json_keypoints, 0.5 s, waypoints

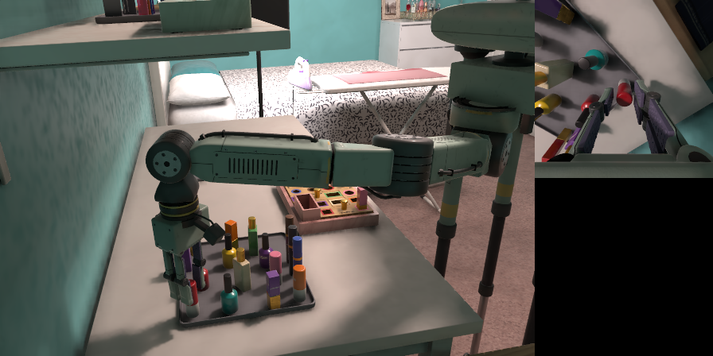R 887 -71 868, 0 0 -100, 90 44 0, 33. Base. Camera 1073 562 1344, -45 -80 -39, -86 50 -4
{"arm": {"points": [887.4, -71.0, 988.2, 863.4, -83.0, 868.2, 911.2, -59.7, 868.1]}, "base": [0.0, 0.0, 0.000]}

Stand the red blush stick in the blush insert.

{"arm": {"points": [887.4, -70.9, 988.2, 871.9, -78.8, 868.3, 902.7, -63.9, 868.2]}, "base": [-0.1, -0.2, 0.000]}
